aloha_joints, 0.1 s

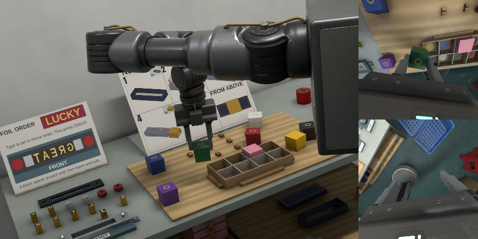R joints -31 134 41 115 -73 33 147, 443 -387 382, 0 0 -100, 0 -100 0, 110. L joints 100 78 -115 123 -76 -7 -34, 351 480 126, 0 0 -100, 21 -98 0, 45. Torso joints 780. Base. Camera -1021 213 832, 89 20 -41, 15 -98 -16
[1.740, 1.358, -2.004, 2.144, -1.323, -0.116, -0.597, 0.40, -0.543, 2.347, 0.714, 1.999, -1.281, 0.582, 2.559, 1.00, 0.780, 0.000, 0.000, 0.000]

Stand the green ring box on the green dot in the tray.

[1.735, 1.203, -2.004, 2.237, -1.310, -0.128, -0.217, 0.39, -0.541, 2.346, 0.717, 1.999, -1.283, 0.583, 2.559, 1.00, 0.779, 0.000, 0.000, 0.000]
